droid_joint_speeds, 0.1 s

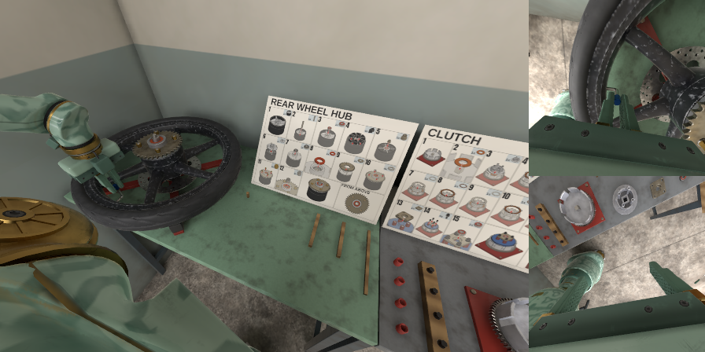R joints 30 137 -22 114 161 -93 29, 313 -477 341, 1 0 -100, 1 -100 0, 110. L joints 55 123 -77 112 -96 68 67, 217 597 122, 0 1 -100, 99 12 0, 11. Torso joints 292. Base. Head 35 45. Camera 151 47 530, 58 41 -71, 57 -82 0

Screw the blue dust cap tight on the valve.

[0.00, 0.00, 0.01, 0.00, 0.00, 0.00, 0.00, 0.00, -0.13, 0.03, 0.04, -0.03, 0.16, -0.11, -2.17, 1.00, -0.001, 0.000, 0.000, 0.00, 0.00, 0.00]
